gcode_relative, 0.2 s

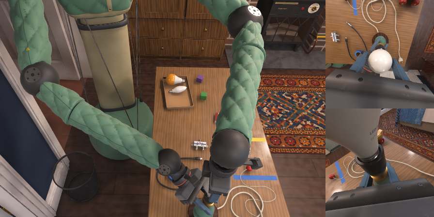R 993 270 109, 62 58 -53, 69 -73 0, 35. L 980 259 245, -1 1 -100, 91 -41 -1, 68. Base. Camera 1230 40 930, -63 15 -76, 22 97 1

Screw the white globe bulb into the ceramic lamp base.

T1 G91 G1 X0.0 Y0.0 Z0.0 A0.0 B0.0 C0.0 S31.1
T2 G91 G1 X-0.7 Y0.9 Z-0.1 A0.5 B0.1 C23.0 S67.6
